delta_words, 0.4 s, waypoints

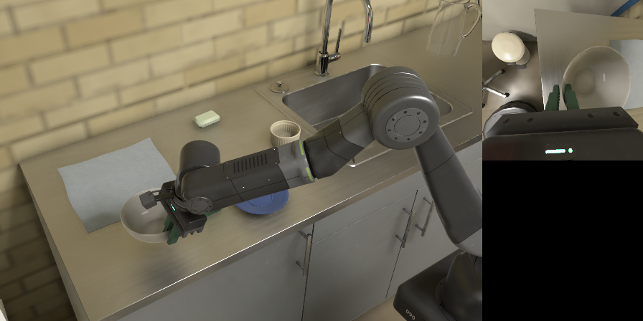R -156 814 737, -34 94 7, -53 -26 81, 12. Camera 1833, 0 64 77, 100 1 0

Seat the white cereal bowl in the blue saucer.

R right 134 up 17 away 95 tipaway 1 cw 12 close 11
